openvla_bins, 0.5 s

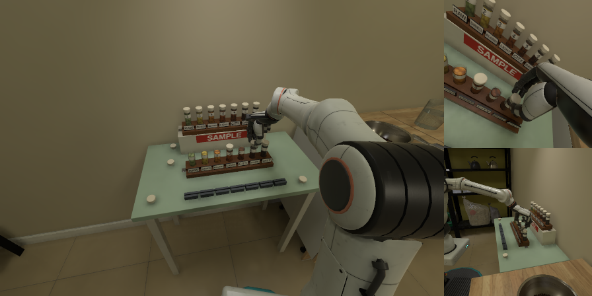R 155 -30 819, -1 78 63, -18 -62 76, 25, tips 21 44 176, 34 90 178, 9 90 177, -14 61 80, -31 59 72. Base. Head 7 38. Camera 614, 0 -78 -62

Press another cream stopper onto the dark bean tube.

128 136 133 128 128 128 19 128 128 128 128 128 128 128 128 128 128 128 128 128 128 128 128 128 128 128 128
